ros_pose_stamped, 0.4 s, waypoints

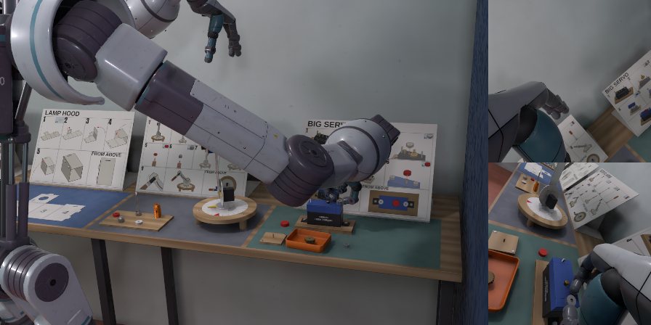R 693 -441 80, 1 0 -100, 27 96 0, 9, tips 24 37 133, 26 79 135, 9 54 92. L 636 -95 513, 0 0 -100, -100 0 0, 119, tips 21 14 152, 30 -130 154, 6 -130 154. Base. Camera -726 -1016 704, 80 51 -31, 52 -85 -5
right_pose: {position: {x: 0.6925, y: -0.4407, z: 0.0803}, orientation: {x: 0.137, y: 0.991, z: -0.002, w: 0.003}}
right_gripper: {position: 0.0090}
right_thumb: {thumb_x: 0.0241, thumb_y: 0.0372, thumb_z: 0.1329}
right_index: {index_x: 0.0261, index_y: 0.0789, index_z: 0.1352}
right_middle: {middle_x: 0.0087, middle_y: 0.0544, middle_z: 0.0924}
left_pose: {position: {x: 0.6358, y: -0.0950, z: 0.5126}, orientation: {x: -0.707, y: 0.707, z: 0.001, w: 0.001}}
left_gripper: {position: 0.1190}
left_thumb: {thumb_x: 0.0214, thumb_y: 0.0135, thumb_z: 0.1519}
left_index: {index_x: 0.0299, index_y: -0.1296, index_z: 0.1536}
left_middle: {middle_x: 0.0058, middle_y: -0.1302, middle_z: 0.1545}
base: {forward: 0.0000, left: 0.0000, turn_left: 0.000}

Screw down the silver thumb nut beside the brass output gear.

right_pose: {position: {x: 0.6930, y: -0.4380, z: 0.0799}, orientation: {x: -0.134, y: 0.991, z: 0.003, w: -0.005}}
right_gripper: {position: 0.0088}
right_thumb: {thumb_x: 0.0242, thumb_y: 0.0373, thumb_z: 0.1329}
right_index: {index_x: 0.0258, index_y: 0.0782, index_z: 0.1352}
right_middle: {middle_x: 0.0087, middle_y: 0.0545, middle_z: 0.0923}
left_pose: {position: {x: 0.6364, y: -0.0944, z: 0.5129}, orientation: {x: -0.707, y: 0.708, z: 0.001, w: 0.000}}
